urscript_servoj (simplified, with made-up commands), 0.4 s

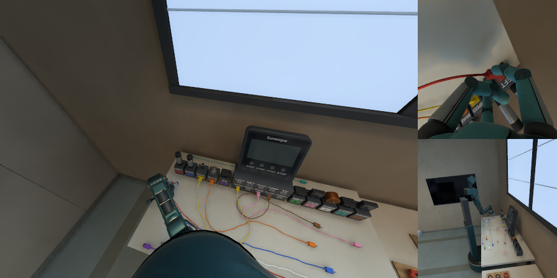R joints -26 16 84 0 -102 34, 523 156 57, 63 -10 -77, 77 -10 63, 25, tips 0 30 107, 15 9 150, -13 8 150. Torso joints 830. Base. Head -8 45. Camera 111 -11 848, 70 -10 -71, -14 -99 0
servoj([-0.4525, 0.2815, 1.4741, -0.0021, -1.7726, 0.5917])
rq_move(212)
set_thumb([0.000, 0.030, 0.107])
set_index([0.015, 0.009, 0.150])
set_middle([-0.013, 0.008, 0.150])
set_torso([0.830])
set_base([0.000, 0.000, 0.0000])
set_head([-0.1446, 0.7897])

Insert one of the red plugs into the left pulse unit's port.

servoj([-0.3996, 0.4466, 1.1378, -0.0039, -1.5960, 0.7747])
rq_move(238)
set_thumb([0.000, 0.029, 0.106])
set_index([-0.006, -0.003, 0.137])
set_middle([0.006, -0.004, 0.136])
set_base([0.000, 0.000, 0.0001])
